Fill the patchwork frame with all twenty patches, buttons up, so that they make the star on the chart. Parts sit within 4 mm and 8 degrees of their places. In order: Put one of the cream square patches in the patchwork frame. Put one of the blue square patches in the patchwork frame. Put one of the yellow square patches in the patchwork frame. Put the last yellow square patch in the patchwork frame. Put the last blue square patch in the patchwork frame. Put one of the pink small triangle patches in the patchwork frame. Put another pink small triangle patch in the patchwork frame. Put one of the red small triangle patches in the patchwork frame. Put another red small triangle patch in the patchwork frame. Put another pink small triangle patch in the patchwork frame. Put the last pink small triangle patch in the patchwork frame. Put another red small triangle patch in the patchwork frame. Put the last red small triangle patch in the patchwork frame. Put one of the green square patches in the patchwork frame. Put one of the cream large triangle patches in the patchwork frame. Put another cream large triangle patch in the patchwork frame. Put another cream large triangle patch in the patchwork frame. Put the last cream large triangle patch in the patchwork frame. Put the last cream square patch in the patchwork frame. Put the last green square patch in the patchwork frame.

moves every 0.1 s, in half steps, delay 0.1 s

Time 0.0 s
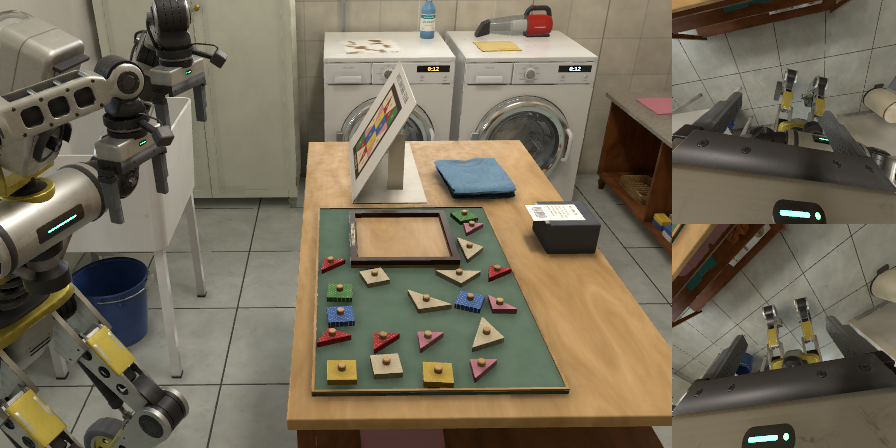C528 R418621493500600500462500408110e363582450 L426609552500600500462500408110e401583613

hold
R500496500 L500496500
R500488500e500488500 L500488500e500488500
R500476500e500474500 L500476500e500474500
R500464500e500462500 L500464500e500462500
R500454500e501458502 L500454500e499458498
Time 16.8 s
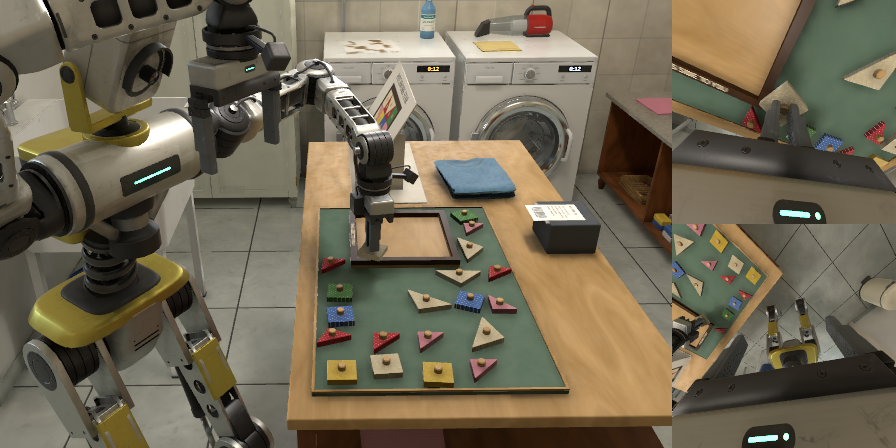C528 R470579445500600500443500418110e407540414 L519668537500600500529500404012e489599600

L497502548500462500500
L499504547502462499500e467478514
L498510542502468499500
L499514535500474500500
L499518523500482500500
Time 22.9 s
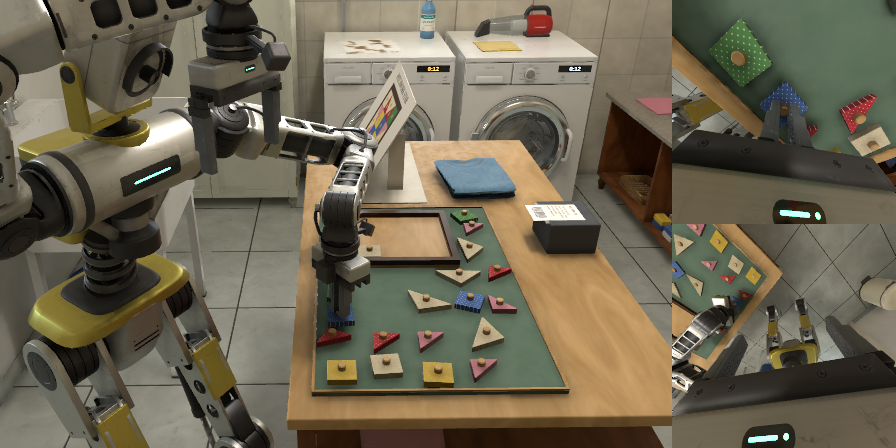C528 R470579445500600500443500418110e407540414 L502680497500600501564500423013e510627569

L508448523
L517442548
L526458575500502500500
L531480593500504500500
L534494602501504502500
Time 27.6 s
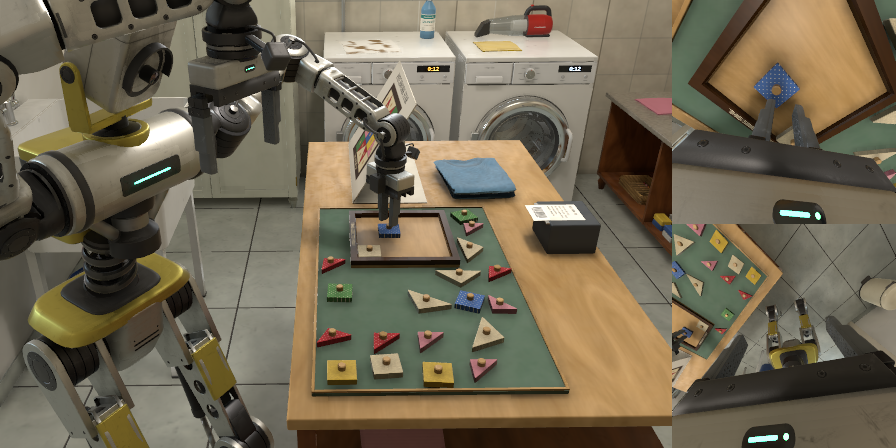C528 R470579445500600500443500418110e407540414 L529671569500600500557500418026e474588606

L475500395
L475502395
L477502394
L477500394
L476500396
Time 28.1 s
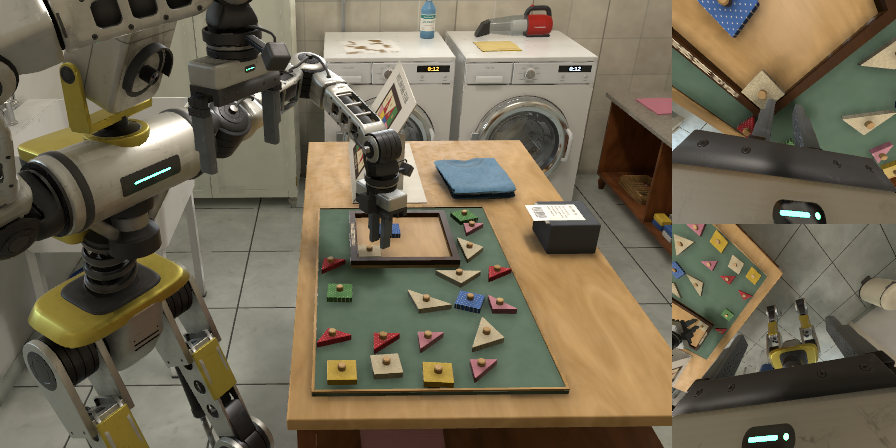C528 R470579445500600500443500418110e407540414 L523670542500600500557500418026e486597601

L476500396
L475502395500502500500
L477500394
L477500394e560558411
L475500395e556544403
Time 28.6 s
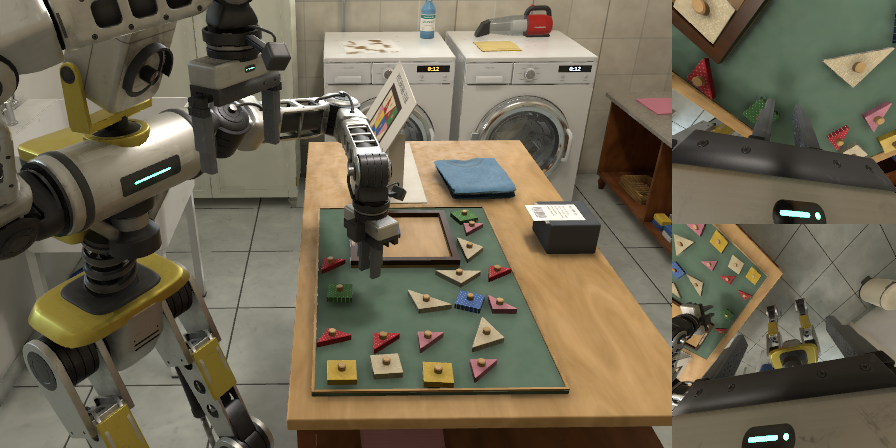C528 R470579445500600500443500418110e407540414 L516670514500600501556501417026e504615585

L475500395e546542398
L475502395
L478502395
L478500395
L475500395
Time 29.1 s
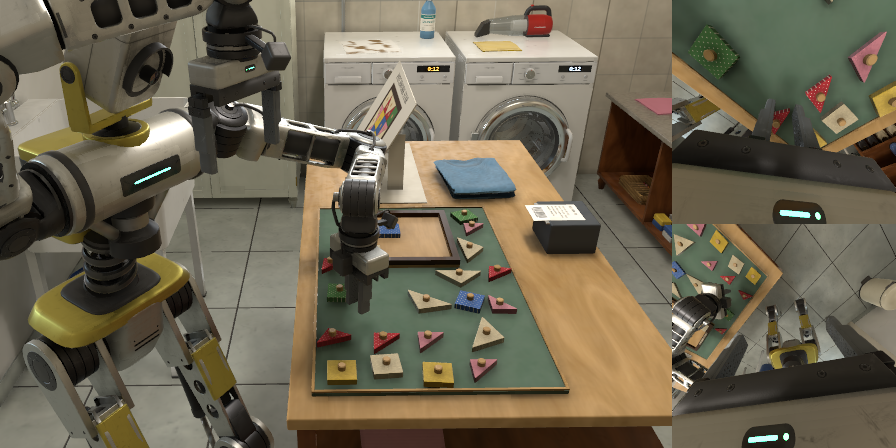C528 R470579445500600500443500418110e407540414 L510671486500600501556501417026e515626556

L476502399e509502394
L478506411e507488414
L483512429e500492431
L491518455
L495522478
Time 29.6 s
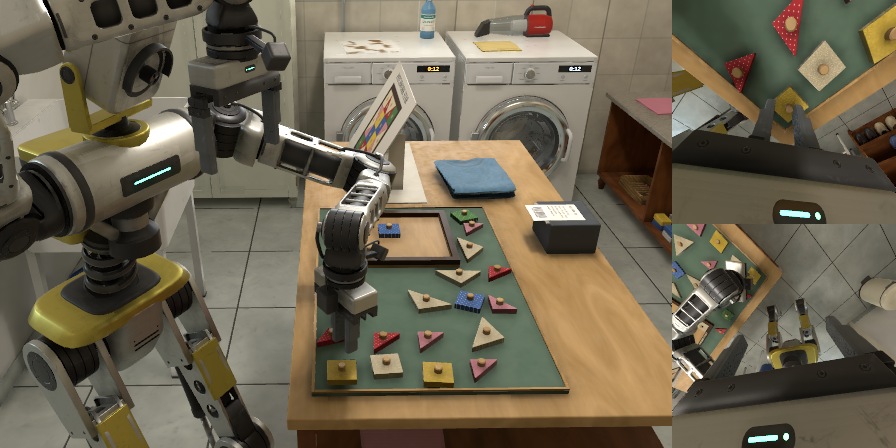C528 R470579445500600500443500418110e407540414 L503672461500600501556501417026e517627531

L498516492
L499508498
hold
hold
hold
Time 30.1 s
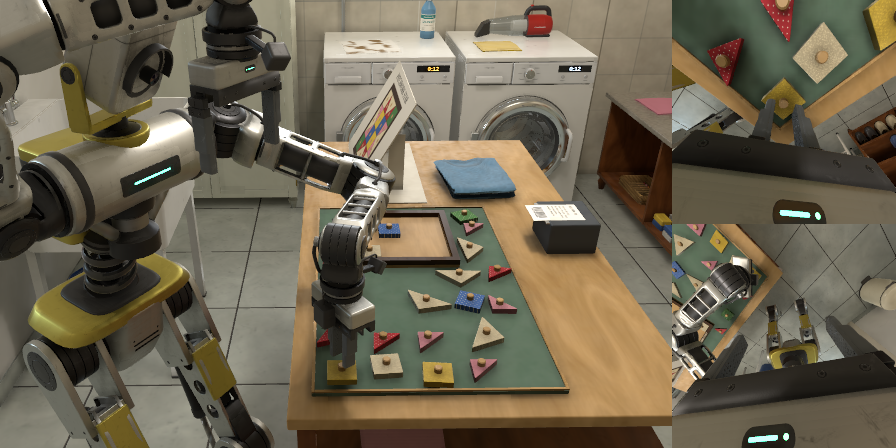C528 R470579445500600500443500418110e407540414 L503675458500600501556501417026e516629528

L500516500
L497532499
L498528501
L500512500
L500504500
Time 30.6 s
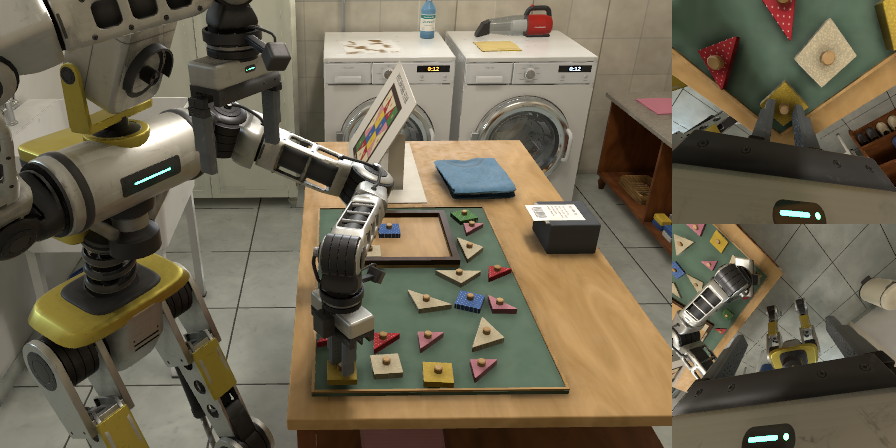C528 R470579445500600500443500418110e407540414 L503680458500600500556500417026e515631529

hold
hold
L500500500500500500475
hold
hold
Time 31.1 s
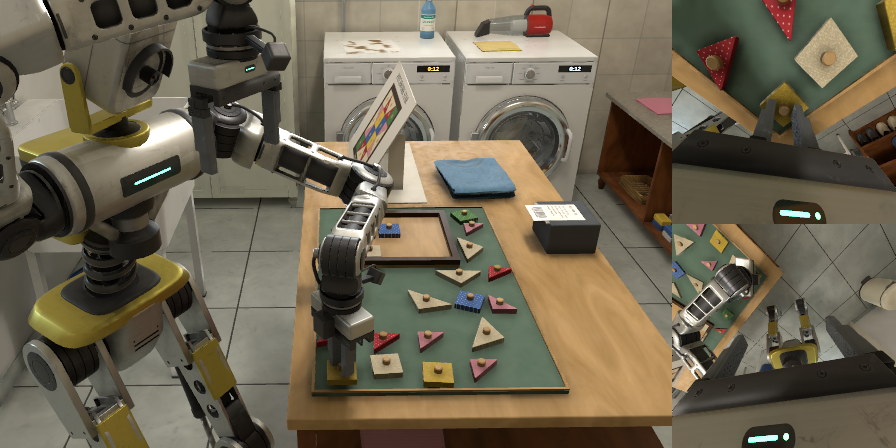C528 R470579445500600500443500418110e407540414 L502680458500600500556500417013e515631529

hold
L500496500
L500482500
L503466505
L507450526
L512442550
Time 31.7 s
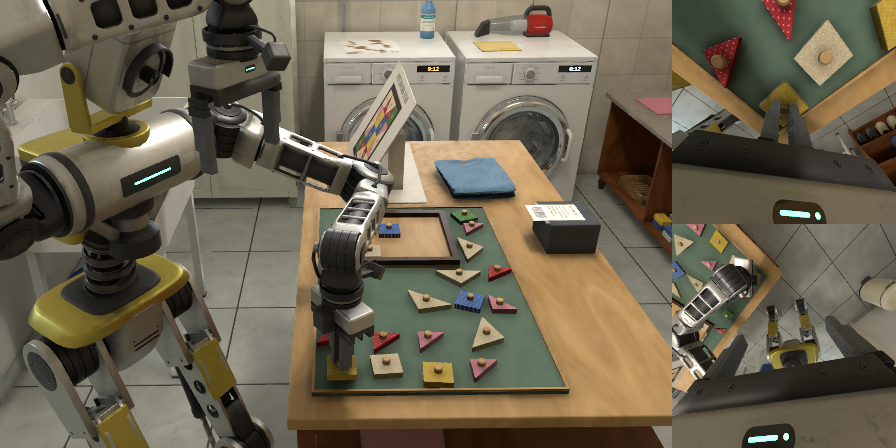C528 R470579445500600500443500418110e407540414 L503677459500600500556500417013e516629529

L521458578
L527480597
L527494606
L527498606
L527500606
